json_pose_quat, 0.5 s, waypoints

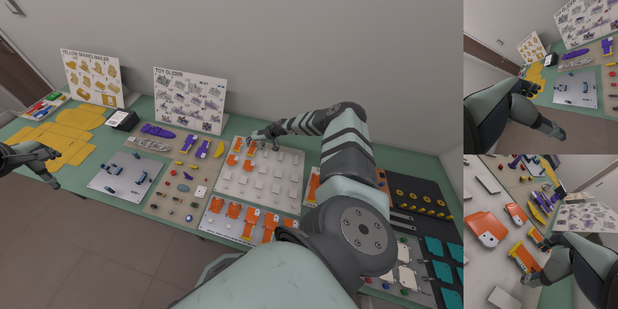R 527 -428 53, 6 -3 -100, 79 61 4, 59, tips 13 3 105, 20 75 106, 5 76 105, -8 34 55. L 522 215 388, 0 0 -100, -100 0 0, 81, tips 13 10 103, 18 -89 104, 3 -89 105, -11 -90 102. Base. Head -31 54. Camera 121 -35 748, 49 -31 -81, -52 -85 0
{"right": {"position": [0.527, -0.428, 0.053], "rotation": [0.035, 0.442, 0.896, 0.003], "gripper": 0.059, "thumb": [0.013, 0.003, 0.105], "index": [0.020, 0.075, 0.106], "middle": [0.005, 0.076, 0.105], "ring": [-0.008, 0.034, 0.055]}, "left": {"position": [0.522, 0.215, 0.388], "rotation": [0.002, 0.707, -0.707, -0.001], "gripper": 0.081, "thumb": [0.013, 0.010, 0.103], "index": [0.018, -0.089, 0.104], "middle": [0.003, -0.089, 0.105], "ring": [-0.011, -0.090, 0.102]}, "base": [0.000, 0.000, 0.000], "head": [-0.548, 0.948]}

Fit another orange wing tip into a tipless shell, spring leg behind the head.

{"right": {"position": [0.523, -0.431, 0.054], "rotation": [0.035, 0.442, 0.896, 0.005], "gripper": 0.060, "middle": [0.005, 0.077, 0.106]}, "left": {"position": [0.518, 0.211, 0.390], "rotation": [0.001, 0.707, -0.707, -0.001]}, "base": [0.011, 0.010, -0.002]}
